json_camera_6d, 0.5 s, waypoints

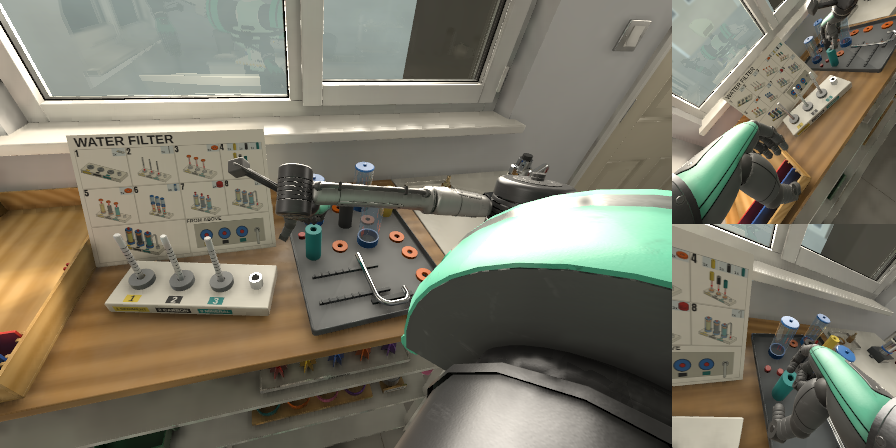R -92 2 611, -29 62 73, 35 -64 68, 31, tips 16 15 108, 16 79 108, 6 44 74, -10 40 66, -21 39 60. L -453 115 264, -4 77 64, -16 62 -77, 50, tips 15 -14 124, 21 -79 125, 4 -79 125, -12 -80 122, -27 -82 109. Base. Head -45 37. Camera 542, 5 -77 -64
{"right": {"position": [-0.092, 0.002, 0.611], "rotation": [-0.892, -0.452, 0.029, 0.347, -0.641, 0.685], "gripper": 0.031, "thumb": [0.016, 0.015, 0.108], "index": [0.016, 0.079, 0.108], "middle": [0.006, 0.044, 0.074], "ring": [-0.010, 0.040, 0.066], "little": [-0.021, 0.039, 0.060]}, "left": {"position": [-0.453, 0.115, 0.264], "rotation": [0.986, 0.133, -0.096, -0.159, 0.624, -0.765], "gripper": 0.050, "thumb": [0.015, -0.014, 0.124], "index": [0.021, -0.079, 0.125], "middle": [0.004, -0.079, 0.125], "ring": [-0.012, -0.080, 0.122], "little": [-0.027, -0.082, 0.109]}, "base": [0.000, 0.000, 0.000], "head": [-0.792, 0.643]}

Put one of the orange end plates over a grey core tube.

{"right": {"position": [0.005, 0.043, 0.710], "rotation": [-0.739, -0.612, 0.282, 0.628, -0.474, 0.617], "gripper": 0.031, "thumb": [0.016, 0.015, 0.108], "index": [0.015, 0.079, 0.108], "middle": [0.006, 0.044, 0.074], "ring": [-0.010, 0.040, 0.066], "little": [-0.021, 0.039, 0.060]}, "left": {"position": [-0.453, 0.115, 0.264], "rotation": [0.986, 0.133, -0.096, -0.159, 0.624, -0.765], "gripper": 0.050, "thumb": [0.015, -0.014, 0.124], "index": [0.021, -0.079, 0.125], "middle": [0.004, -0.080, 0.125], "ring": [-0.012, -0.080, 0.122], "little": [-0.027, -0.082, 0.109]}, "base": [0.000, 0.000, 0.000], "head": [-0.792, 0.643]}
